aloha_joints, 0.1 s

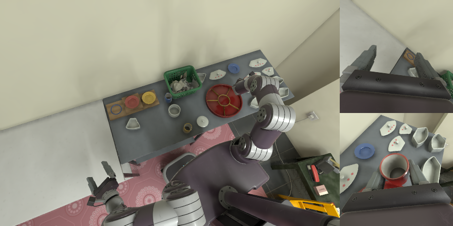R joints 41 31 66 62 51 -40 144, 373 -610 155, 17 -81 -57, -91 -34 22, 56. L joints 73 0 77 94 -68 -71 -152, 342 447 272, 95 13 -28, 22 -92 33, 94. Torso joints 834. Base. Camera 170 193 1092, 28 -22 -93, -53 -85 4
[1.279, 0.002, 1.350, 1.635, -1.186, -1.232, -2.645, 1.00, 0.720, 0.533, 1.153, 1.078, 0.893, -0.692, 2.519, 0.60, 0.834, 0.000, 0.000, 0.000]

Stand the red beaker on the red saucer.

[1.280, 0.004, 1.349, 1.634, -1.189, -1.232, -2.644, 1.00, 0.598, 0.426, 1.182, 1.189, 0.949, -0.727, 2.486, 0.50, 0.834, 0.000, 0.000, 0.000]
